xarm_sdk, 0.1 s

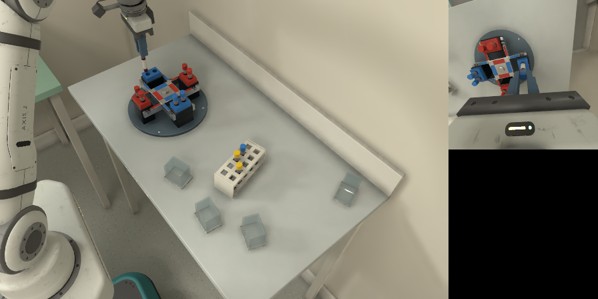R 496 423 173, 0 1 -100, 2 100 1, 14. Base. Camera 230 -432 818, 33 52 -79, 85 -53 1
arm.set_servo_cartesian([495.8, 423.3, 173.2, 179.6, 0.1, 178.7])
arm.set_gripper_position(111)
base.move(0.0, 0.0, 0.0)

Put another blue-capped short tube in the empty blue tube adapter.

arm.set_servo_cartesian([497.9, 423.0, 166.0, 179.7, 0.1, 178.7])
arm.set_gripper_position(64)
base.move(-0.1, 0.0, 0.0)
